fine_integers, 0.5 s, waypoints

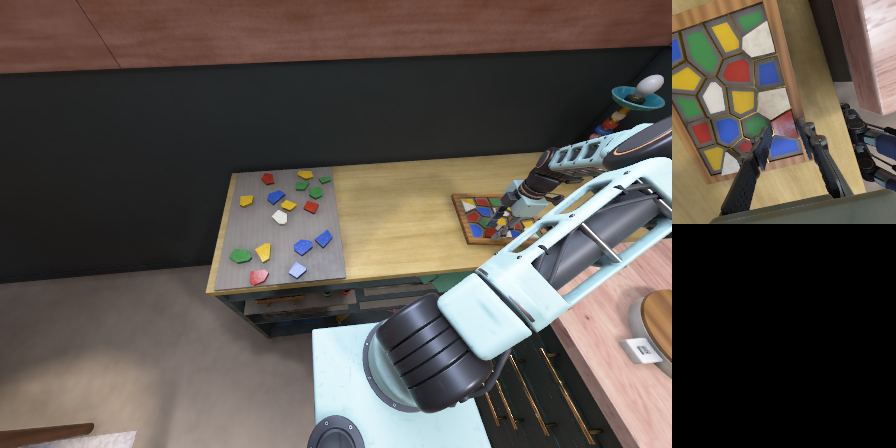R 397 -460 873, 1 0 -100, -99 13 -1, 44. Base. Head -6 54. Camera -7 127 1541, 58 -6 -81, -10 -100 0
39720,-46007,87310,-20669,23586,-37,4437,0,0,0,-994,9488

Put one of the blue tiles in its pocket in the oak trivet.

41957,-39090,90142,-19916,24286,18,4438,-5,8,0,-1006,9461
